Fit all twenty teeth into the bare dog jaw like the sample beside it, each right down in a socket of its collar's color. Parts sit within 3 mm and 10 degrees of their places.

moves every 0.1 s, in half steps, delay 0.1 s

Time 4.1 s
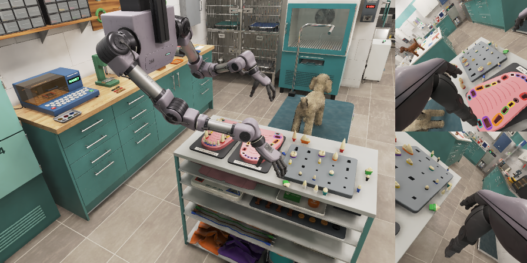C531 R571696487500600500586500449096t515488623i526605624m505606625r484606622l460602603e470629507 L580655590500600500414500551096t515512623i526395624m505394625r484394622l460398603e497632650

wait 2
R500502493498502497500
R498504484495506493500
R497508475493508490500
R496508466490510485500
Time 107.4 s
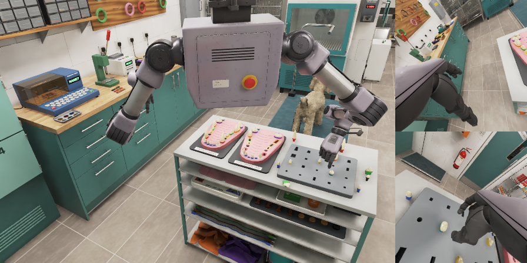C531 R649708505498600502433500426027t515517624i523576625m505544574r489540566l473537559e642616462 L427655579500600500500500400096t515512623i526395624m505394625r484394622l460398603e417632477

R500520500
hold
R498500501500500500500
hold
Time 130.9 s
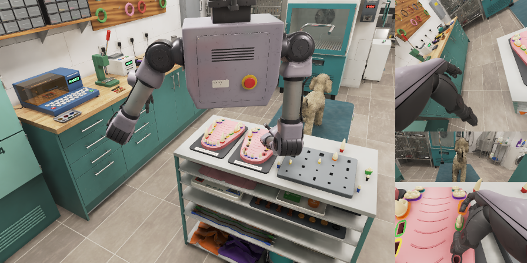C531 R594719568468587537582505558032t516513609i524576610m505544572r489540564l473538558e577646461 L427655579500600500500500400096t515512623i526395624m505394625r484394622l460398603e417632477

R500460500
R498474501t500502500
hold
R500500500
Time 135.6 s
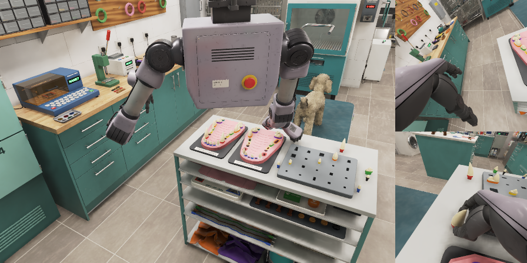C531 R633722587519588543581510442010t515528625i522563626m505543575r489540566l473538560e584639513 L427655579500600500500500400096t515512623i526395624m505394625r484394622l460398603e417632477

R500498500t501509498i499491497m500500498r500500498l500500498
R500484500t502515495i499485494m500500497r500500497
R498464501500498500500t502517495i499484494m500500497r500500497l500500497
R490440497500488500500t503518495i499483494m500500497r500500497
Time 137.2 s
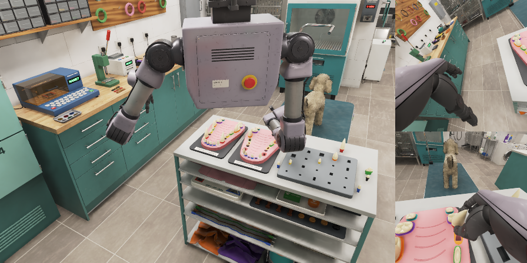C531 R603704577469589534586510551008t514530624i522561626m505544564r488542556l472539551e583647468 L427655579500600500500500400096t515512623i526395624m505394625r484394622l460398603e417632477

R445500485500436500500
R444500486501436502500
R444500486500436503500
R444500486498434501500
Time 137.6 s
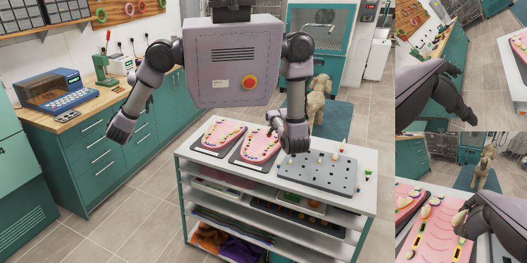C531 R590704573457589516553510584008t514530624i522561626m505545563r488543556l472540551e585646465 L427655579500600500500500400096t515512623i526395624m505394625r484394622l460398603e417632477

R444500486498434501500
R442500487500434503500
R439500487498432501500
R438500485498432501500
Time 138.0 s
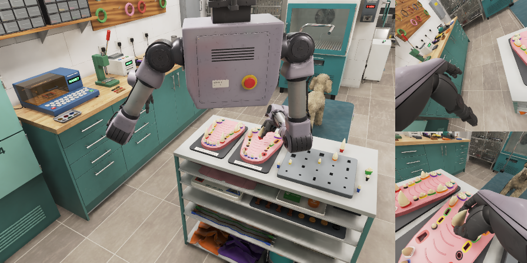C531 R578704569454589494507511599008t514530624i522561626m505545563r488543556l472540551e588646468 L427655579500600500500500400096t515512623i526395624m505394625r484394622l460398603e417632477

R438500485497434502500
R438500485497434502500
R439504487498438501500
R445518488498444501500
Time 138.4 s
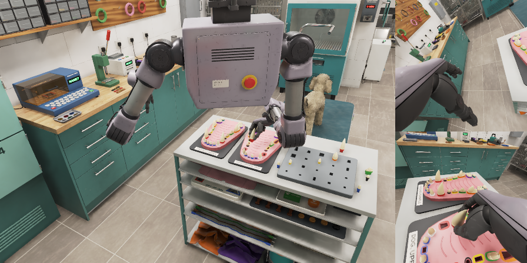C531 R565704565463589472459511590008t514530624i522561626m505545563r488543556l472540551e584647478 L427655579500600500500500400096t515512623i526395624m505394625r484394622l460398603e417632477

R453532489498452501500
R474534494500472500500
R490532497499488498500
R499518498
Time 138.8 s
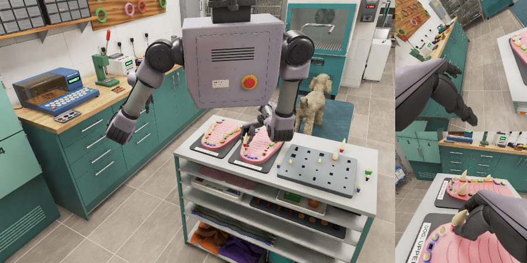C531 R556709562474588461431511571008t514530624i522561626m505545563r488543556l472540551e577647488 L427655579500600500500500400096t515512623i526395624m505394625r484394622l460398603e417632477

hold
R500500500
hold
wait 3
R501504502498502501500
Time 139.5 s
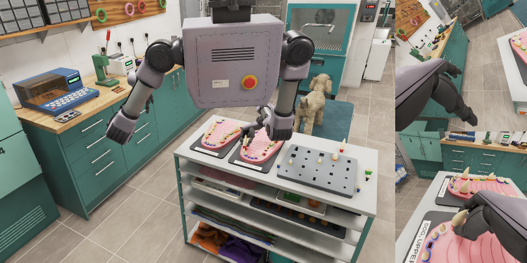C531 R555712562475588460430512570008t514530624i522561626m505545563r488543556l472540551e576647489 L427655579500600500500500400096t515512623i526395624m505394625r484394622l460398603e417632477

R503508500498504501500
R503512500
R500518500
R498518501
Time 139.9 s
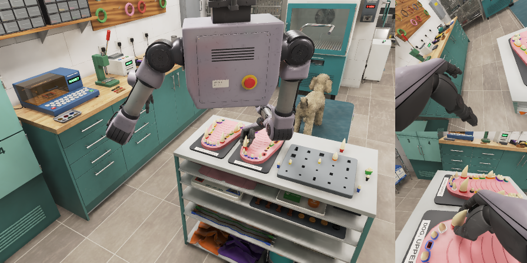C531 R556714562474588460431512572008t514530624i522561626m505545563r488543556l472540551e577647489 L427655579500600500500500400096t515512623i526395624m505394625r484394622l460398603e417632477

R500516500
R500514500
R500510500
hold
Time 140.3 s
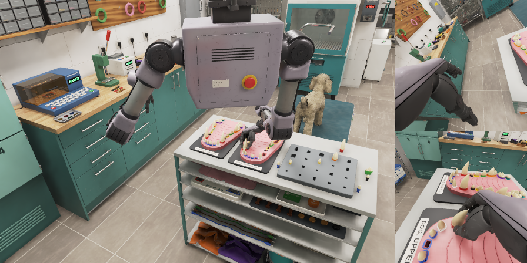C531 R556717562474588460431512572008t514530624i522561626m505545563r488543556l472540551e577646490 L427655579500600500500500400096t515512623i526395624m505394625r484394622l460398603e417632477

Rt505517495i498482493
R500500500
hold
hold
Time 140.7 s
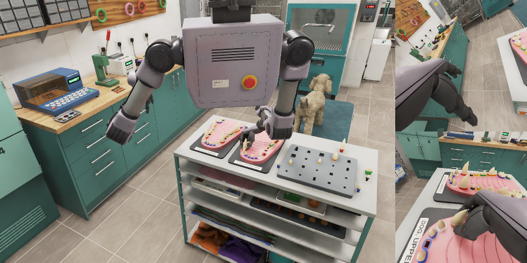C531 R556718562474588460431512572008t515530624i522561626m505545563r488543556l472540551e577646490 L427655579500600500500500400096t515512623i526395624m505394625r484394622l460398603e417632477

hold
hold
hold
hold
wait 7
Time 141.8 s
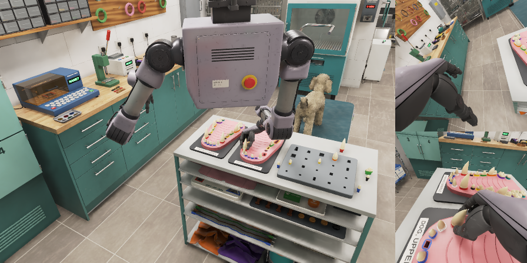C531 R556718562474588460431512572008t515530624i522561626m505545563r488543556l472540551e577646490 L427655579500600500500500400096t515512623i526395624m505394625r484394622l460398603e417632477

hold
hold
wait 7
Rt502512497i499488496
R500502500t501504499i500496499
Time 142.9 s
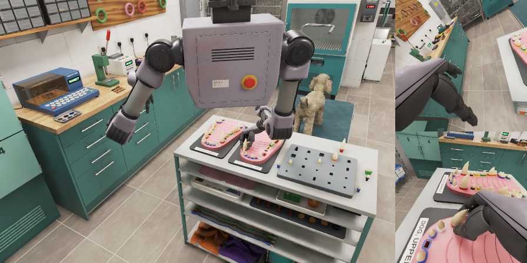C531 R556718562474588460431512572008t515530624i522561626m505545563r488543556l472540551e577646490 L427655579500600500500500400096t515512623i526395624m505394625r484394622l460398603e417632477

Rt500499500i500501500
hold
Ri500502500
Rt501500500
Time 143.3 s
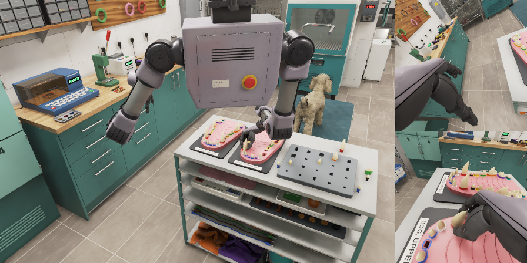C531 R556718562474588460431512572011t515527625i522562626m505545563r488543556l472540551e577646491 L427655579500600500500500400096t515512623i526395624m505394625r484394622l460398603e417632477

Rt501497500i501504500
Rt501493499i501510500m500499504r500499503l500499503
R500500500i501511500m500498507r500499505l501498505
R500496500t499497500i501511501m500498507r500499505l501498506
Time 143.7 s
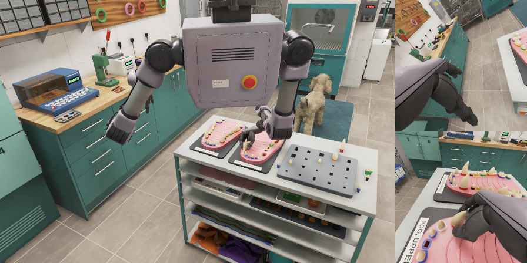C531 R556718562474588460431512572015t516524624i522565625m505545564r488542556l472540551e577646491 L427655579500600500500500400096t515512623i526395624m505394625r484394622l460398603e417632477

R500484500t499500501m500500506r500499506l500499505
R500468500i500499500m500501505r500499505
R500444500t500501500i500496500r500499504l500500502
R502426499
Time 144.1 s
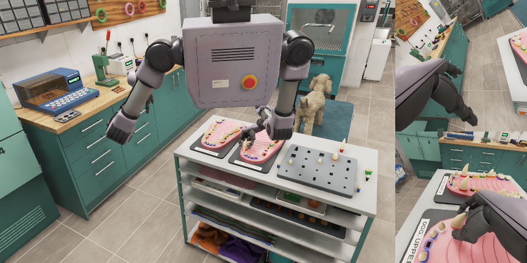C531 R556714562474588460431512572023t515521625i523575626m505543572r489541564l473538558e577646489 L427655579500600500500500400096t515512623i526395624m505394625r484394622l460398603e417632477

R515432490502500499500
R532446480508500497500i500499500
R560470460514500492500
R585490444518500487500
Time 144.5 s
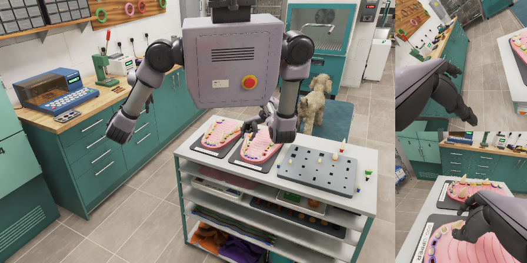C531 R559700560475590463432511572020t515522624i523571626m505544574r489540566l473538559e579647483 L427655579500600500500500400096t515512623i526395624m505394625r484394622l460398603e417632477

R602500433521498485500
R606500432524498485500
R605500433524500485500
R603502434524500485500
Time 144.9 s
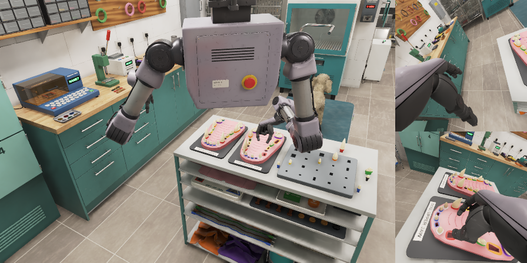C531 R580699548485596478432507573020t515522624i523571626m505544574r489540566l473538559e600643462 L427655579500600500500500400096t515512623i526395624m505394625r484394622l460398603e416632477

R602510433524498485500
R594524438522498487500
R576546451519500489500
R553562467513500491500
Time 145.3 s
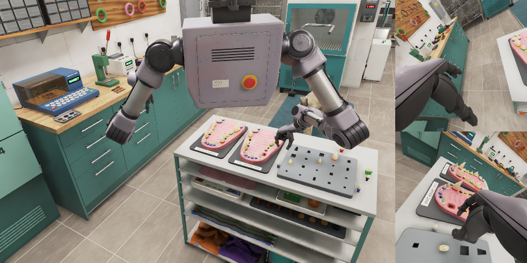C531 R602701534496600495432501573020t515522624i523571626m505544574r489540566l473538559e625625445 L427655579500600500500500400096t515512623i526395624m505394625r484394622l460398603e416632477

R524556485507500495500
R508538494
R502518499
hold
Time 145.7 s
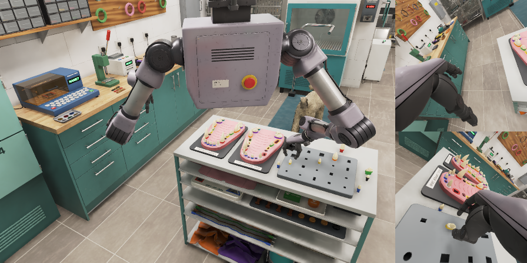C531 R609712530500600501432499573020t515522624i523571626m505544574r489540566l473538559e625624443 L427655579500600500500500400096t515512623i526395624m505394625r484394622l460398603e417632477

hold
hold
hold
R501510502t500503500i500496500
R501520502497500500500t500505500i500495500
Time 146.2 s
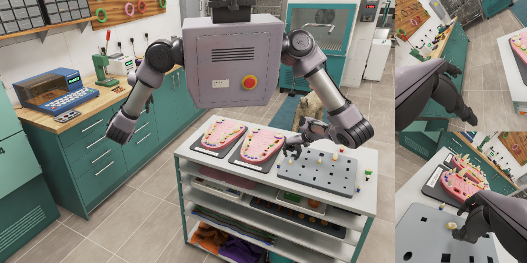C531 R609713530500600501432499573020t515522624i523571626m505544574r489540566l473538559e624625443 L427655579500600500500500400096t515512623i526395624m505394625r484394622l460398603e417632477

R498526501i500494500
R498528501t500504500i500494500
R500522500499500498500t500504500i500494500
R500514500t500504500i500494500
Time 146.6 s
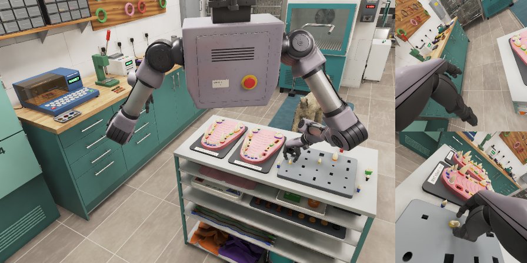C531 R609718530500600500432500573012t515527624i522564626m505544574r489540566l473538559e621628445 L427655579500600500500500400096t515512623i526395624m505394625r484394622l460398603e417632477

Rt500504500i500494500
Rt500504500i500494500
R500500500t500504500i500494500
Rt500501500i500497499
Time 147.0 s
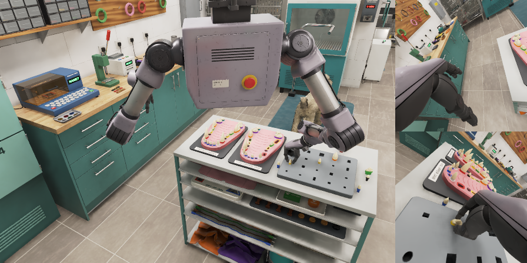C531 R609720530501600499432501573004t515531624i521557626m505544574r489540566l473538559e620629446 L427655579500600500500500400096t515512623i526395624m505394625r484394622l460398603e417632477

Rt500507498i499492497m500500499r500500499
R500498500t501514495i499486493m500500497r500500497l500500497
R500486500t502518494i499483492
R500468500m500500497r500500497
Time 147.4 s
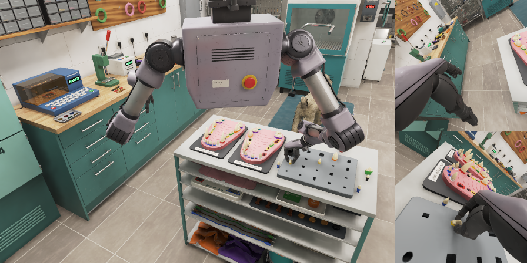C531 R609720530501600499432501573001t514533624i521555626m505544573r489540564l473538558e620629446 L427655579500600500500500400096t515512623i526395624m505394625r484394622l460398603e417632477

R501454502i499483493m500500497r500500497l500500498
R495448506t505517495m500500497l500500498
R473464527501500502500m500500497r500500497l500500498
R449486549
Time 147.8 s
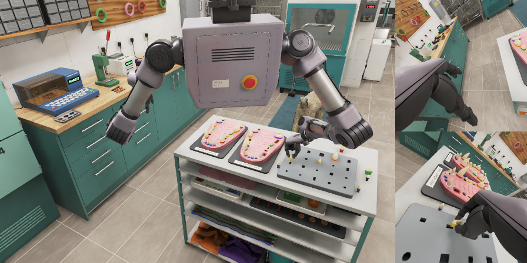C531 R609711531501600499432501573001t513533624i521554626m505544569r489540561l473538555e624625443 L427655579500600500500500400096t515512623i526395624m505394625r484394622l460398603e417632477

R426498572m500500497r500501497l500501498
R415500585500498503500
R412500590501498504500m500500497l500501498
R410498591502498503500r500501499
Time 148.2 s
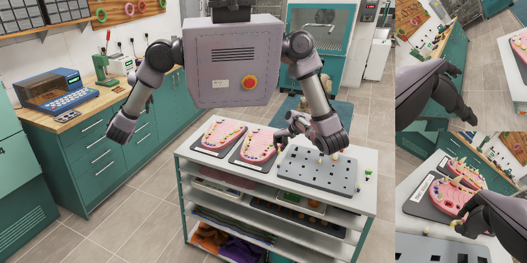C531 R595709545499600500432500573001t514534624i521555626m505544565r488541557l473539553e608638452 L427655579500600500500500400096t515512623i526395624m505394625r484394622l460398603e417632477

R409498589
R411500588501498502500t505517494m500501499r500501499l500501499
R415500585
R426500575502500503500
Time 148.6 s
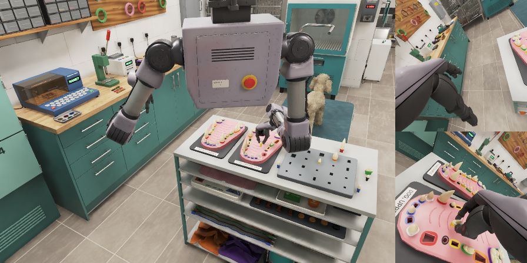C531 R575709564497600501431498572001t514534624i521555626m505544563r488542556l472539551e584647470 L427655579500600500500500400096t515512623i526395624m505394625r484394622l460398603e417632477

R452506549
R476512525
R493510507
R498504501
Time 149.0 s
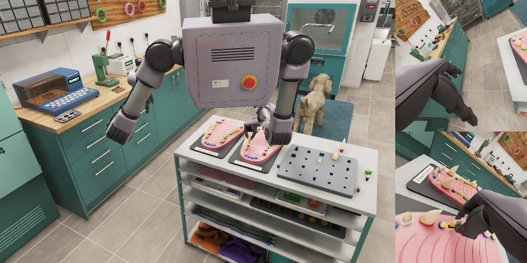C531 R563711576496600501430496572001t514534624i521555626m505545563r488542556l472540551e573647482 L427655579500600500500500400096t515512623i526395624m505394625r484394622l460398603e417632477

hold
hold
hold
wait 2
R501504502
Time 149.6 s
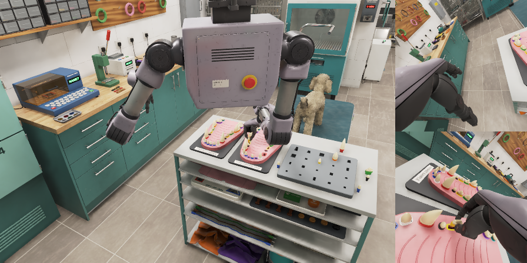C531 R563711576496600502431496572001t514534624i521555626m505545563r488542556l472540551e573647482 L427655579500600500500500400096t515512623i526395624m505394625r484394622l460398603e417632477

R503508500499500498500t506516495i499482492r500501500
R503512500
R500516500
R500518500
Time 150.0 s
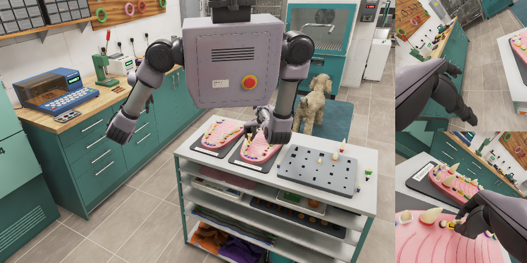C531 R563713576496600501431497572001t515534624i521555626m505545563r488543556l472540551e573647483 L427655579500600500500500400096t515512623i526395624m505394625r484394622l460398603e417632477

R500518500
R500514500
R500510500
hold
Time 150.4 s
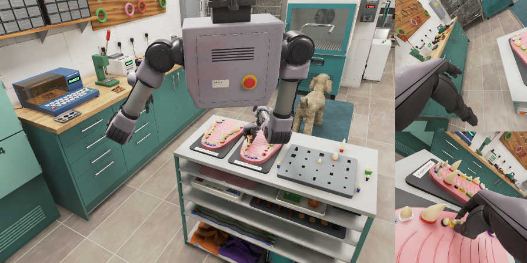C531 R563717576496600501431497572001t515533624i521555626m505545563r488543556l472540551e573647484 L427655579500600500500500400096t515512623i526395624m505394625r484394622l460398603e417632477

R500502500
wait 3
Rt502509497i499491496
R500502500t500501500i500499500
Rt500499500i500501500
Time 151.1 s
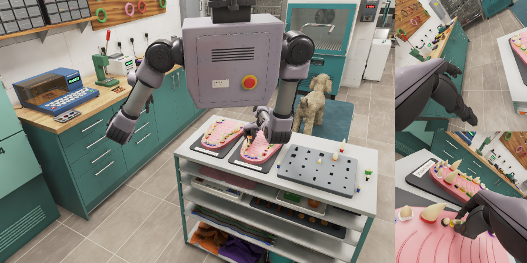C531 R563717576496600501431497572002t515533624i521555626m505545563r488543556l472540551e573647484 L427655579500600500500500400096t515512623i526395624m505394625r484394622l460398603e417632477

hold
Rt501499500i500501500
Rt501499500
Rt501495500i501505500m500500501
Rt500491499i501510499m500499505r500498504l500499504
R500500500t500488499i501510499m500498507r500499505
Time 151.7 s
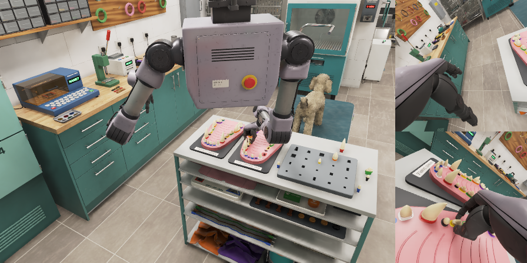C531 R563717576496600501431497572008t515529624i522560626m505545564r488543556l472540551e573647484 L427655579500600500500500400096t515512623i526395624m505394625r484394622l460398603e417632477

R500496500t500491500m500499507r500499505l500499505
R500486500t500498500m500500506r500499505l500499504
R500474500t500503501r500499505l500499504
R500452500t500505500r500499504
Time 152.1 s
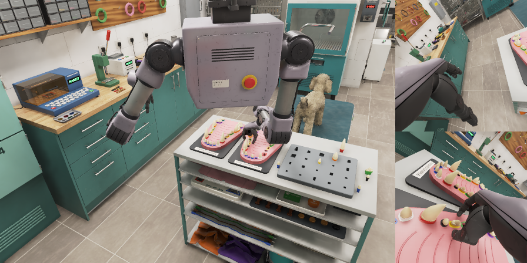C531 R563715576496600501431497572020t515520624i522568625m505543572r489541563l473538557e573647484 L427655579500600500500500400096t515512623i526395624m505394625r484394622l460398603e417632477

R500434500m500500501
R500426500t500502500m500500501
R500426500
R498444501
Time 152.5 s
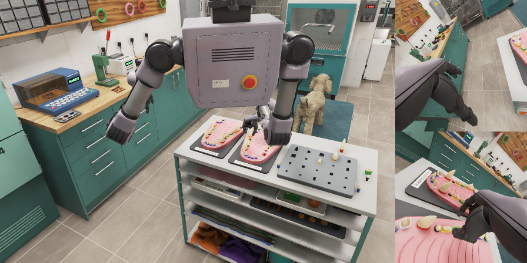C531 R564701576497600501431497572016t515524624i522568625m505544574r489540566l473538559e572647481 L427655579500600500500500400096t515512623i526395624m505394625r484394622l460398603e417632477

R498464501
R500484500
hold
hold
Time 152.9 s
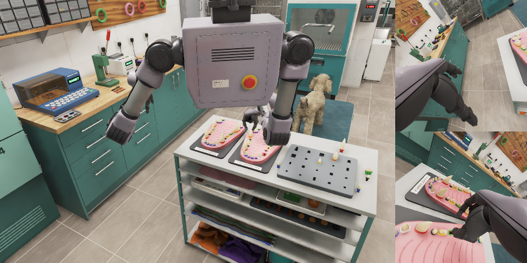C531 R563694576496600501431497572016t515524624i522568625m505544574r489540566l473538559e571647481 L427655579500600500500500400096t515512623i526395624m505394625r484394622l460398603e417632477

hold
hold
B495497507
B486491519
B475483532
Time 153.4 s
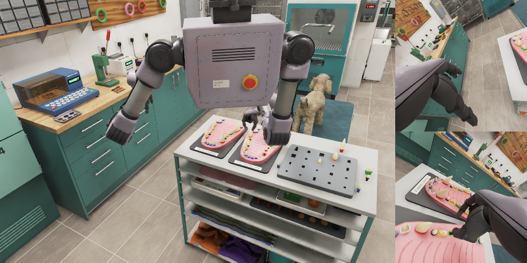C531 R562694576496600501430496571016t515525624i522568625m505544574r489540566l473538559e572647481 L426655577500600500501500400096t515512623i526395624m505394625r484394622l460398603e417632476

B466476543
B459471554
B454467561
B451464566
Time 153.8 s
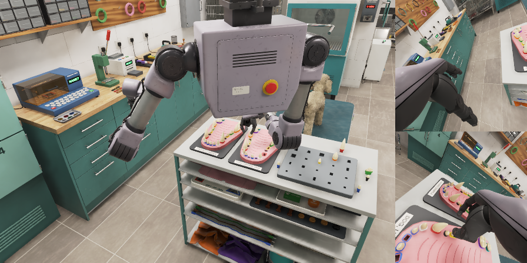C531 R558695565496600500420497560016t515525624i522568625m505544574r489540566l473538559e580647473 L423655546500600500515500401096t515512623i526395624m505394625r484394622l460398603e427632449

B448462570
B448461570
B449463567
B455467560
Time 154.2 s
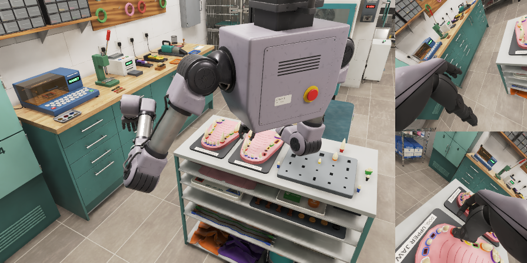C531 R555695548497600500409497542016t515525624i522568625m505544574r489540566l473538559e594647464 L426655502500600500536500407096t515512623i526395624m505394625r484394622l460398603e449632408

B461472553
R500498503 B467477544
B476483532
B486490519
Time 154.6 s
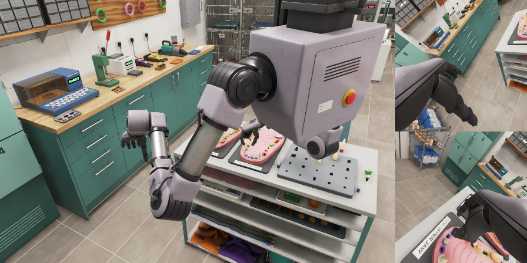C531 R555695536497600499404497528016t515525624i522568625m505544574r489540566l473538559e607647458 L435655471500600500549500413096t515512623i526395624m505394625r484394622l460398603e474632380

hold
hold
hold
hold
